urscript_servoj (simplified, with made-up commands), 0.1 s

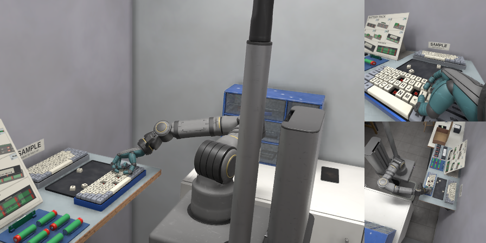R joints 105 82 81 117 -42 39 -3, 429 -91 32, -4 67 -74, 100 6 -1, 9, tips 15 23 91, 15 52 92, 6 37 57. Torso joints 573. Base. Camera -237 980 635, 36 -88 -31, -92 -39 4
servoj([1.8250, 1.4320, 1.4097, 2.0440, -0.7406, 0.6817, -0.0449])
rq_move(227)
set_thumb([0.015, 0.023, 0.091])
set_index([0.015, 0.052, 0.092])
set_middle([0.006, 0.037, 0.057])
set_torso([0.573])
set_base([0.000, 0.000, 0.0000])

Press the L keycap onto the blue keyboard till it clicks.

servoj([1.8122, 1.3604, 1.4210, 2.0698, -0.7659, 0.6595, -0.0098])
rq_move(249)
set_thumb([0.015, 0.028, 0.090])
set_index([0.015, 0.046, 0.091])
set_middle([0.005, 0.037, 0.062])
